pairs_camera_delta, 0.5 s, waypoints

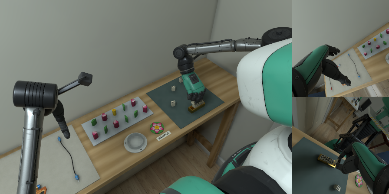R 212 11 944, 2 68 73, 51 62 -59, 4, tips 15 32 124, 16 58 126, 7 45 63, -10 42 56, -22 41 51. L -245 66 611, 4 70 71, 57 57 -59, 96, tips 15 12 123, 21 -106 124, 4 -106 125, -13 -107 122, -28 -104 102. Base. Camera 763, -4 -70 -71

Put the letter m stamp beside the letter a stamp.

R: position x=+0 y=+5 z=+0 rotation rx=+0.0 ry=-2.1 rz=-2.8 grip=-4 thumb thumb_x=+1 thumb_y=+13 thumb_z=-4 index index_x=+2 index_y=-13 index_z=-4 middle middle_x=+0 middle_y=+0 middle_z=+0 ring ring_x=+0 ring_y=+0 ring_z=+0 little little_x=+0 little_y=+0 little_z=+0 | L: position x=+0 y=+0 z=+0
